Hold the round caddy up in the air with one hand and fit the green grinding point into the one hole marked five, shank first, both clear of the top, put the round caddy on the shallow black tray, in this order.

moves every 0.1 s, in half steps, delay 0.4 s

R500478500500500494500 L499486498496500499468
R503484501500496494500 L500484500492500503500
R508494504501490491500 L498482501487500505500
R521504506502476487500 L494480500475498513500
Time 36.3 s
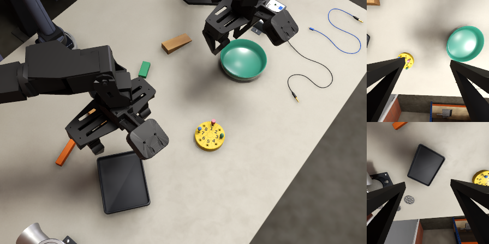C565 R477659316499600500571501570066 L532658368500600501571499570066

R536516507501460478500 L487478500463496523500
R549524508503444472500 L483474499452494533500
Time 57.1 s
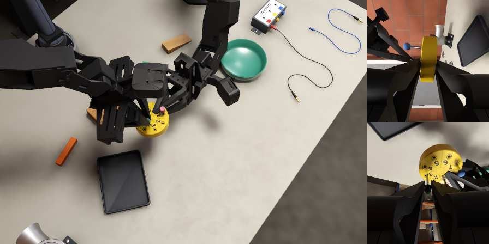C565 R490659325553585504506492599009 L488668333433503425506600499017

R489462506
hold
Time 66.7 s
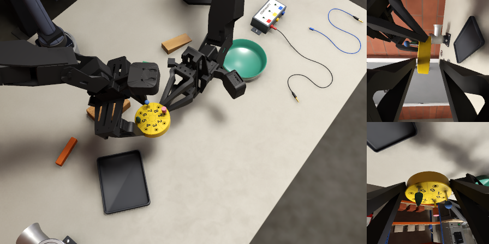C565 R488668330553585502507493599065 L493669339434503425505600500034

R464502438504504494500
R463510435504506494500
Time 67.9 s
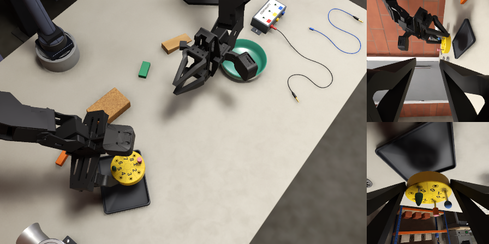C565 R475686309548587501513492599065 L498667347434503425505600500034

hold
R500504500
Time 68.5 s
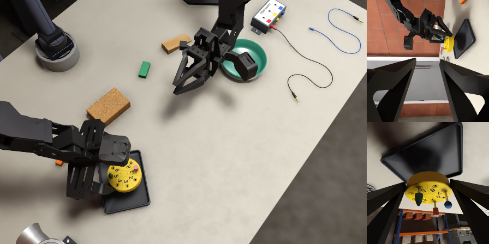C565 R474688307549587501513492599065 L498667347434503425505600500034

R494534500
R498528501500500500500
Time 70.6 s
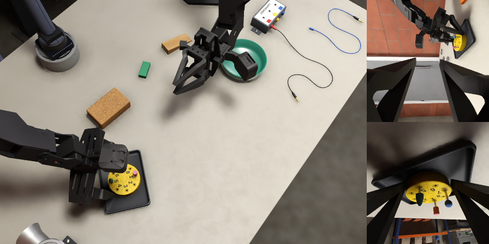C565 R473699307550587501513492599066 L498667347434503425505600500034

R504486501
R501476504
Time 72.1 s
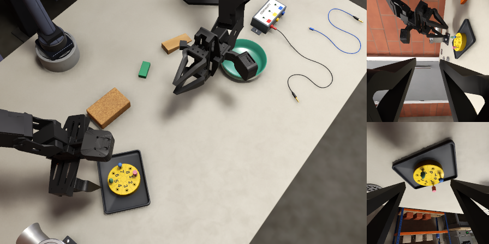C565 R467681308549587500513492599066 L498666347434503425505600500034

hold
R508458504
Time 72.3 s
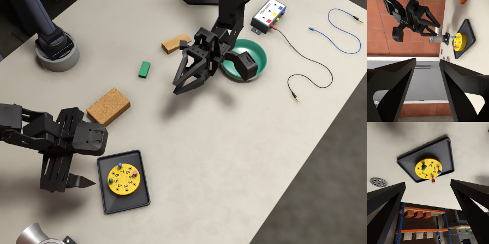C565 R465675308549587500513492599066 L498666347434503425505600500034

hold
hold
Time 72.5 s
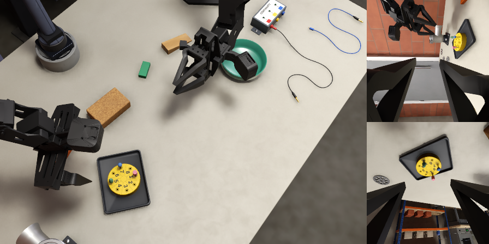C565 R464673308549587500513492599066 L498666347434503425505600500034

hold
hold
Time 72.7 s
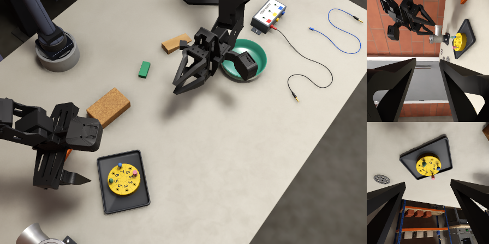C565 R464673308549587500513492599066 L498666347434503425505600500034

hold
hold
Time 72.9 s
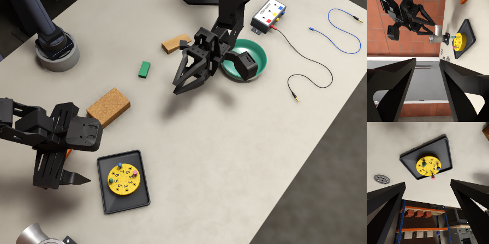C565 R464673308549587500513492599066 L498666347434503425505600500034

hold
hold
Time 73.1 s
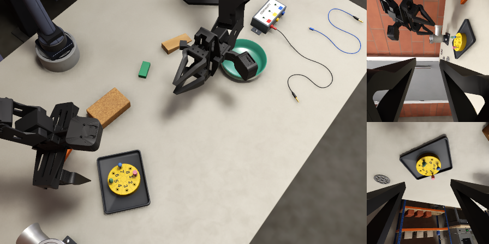C565 R464673308549587500513492599066 L498666347434503425505600500034

hold
hold
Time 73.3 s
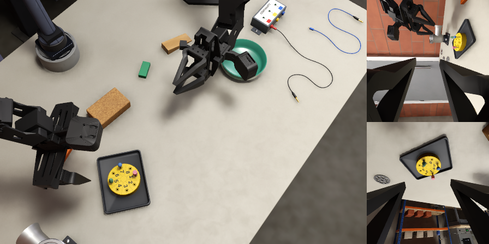C565 R464673308549587500513492599066 L498666347434503425505600500034

done
